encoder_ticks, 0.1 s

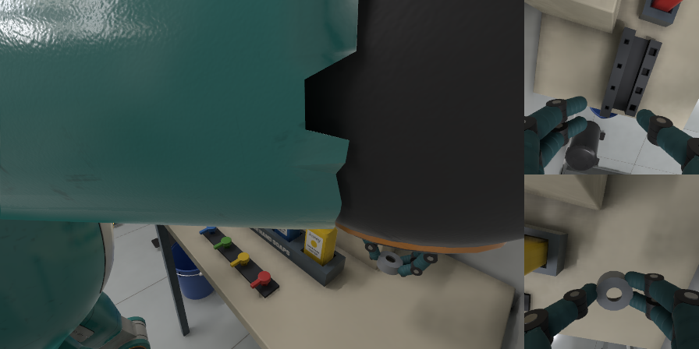R joints 91 66 -89 79 -80 76 -87, 538 -329 122, 0 -1 -100, 47 -88 1, 26, tips 0 -21 145, 12 21 146, -12 23 146. L joints 91 76 -73 101 -79 89 -110, 464 289 220, 0 -1 -100, -91 -42 0, 50, tips 0 34 145, 12 -33 146, -12 -33 147. Torso joints 480. Base. Camera 205 -490 427, 43 78 -44, 87 -48 0
3085,2797,1032,2944,1142,2912,1055,26,0,-21,145,12,21,146,-12,23,146,3087,2911,1219,3199,1145,3063,799,50,0,34,145,12,-33,146,-12,-33,147,480,0,0,2048

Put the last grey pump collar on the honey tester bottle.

3111,2795,1055,2995,1142,2943,911,11,0,-1,137,12,5,141,-12,6,141,3087,2912,1220,3200,1146,3063,799,51,0,35,145,12,-33,146,-12,-34,147,480,0,0,2048
